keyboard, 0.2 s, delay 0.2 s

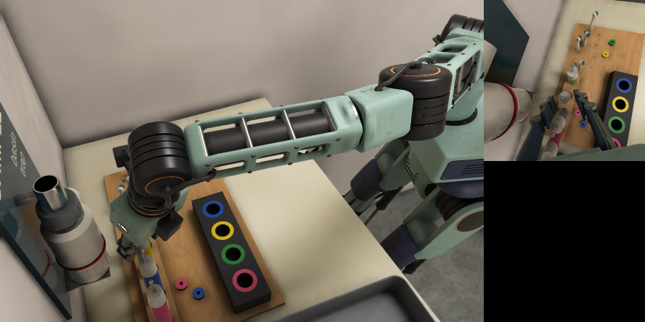R -173 579 377, -29 93 22, 61 0 80, 46. Base. Camera 721, 0 71 70, 100 0 0

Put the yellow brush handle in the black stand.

> f1 x29
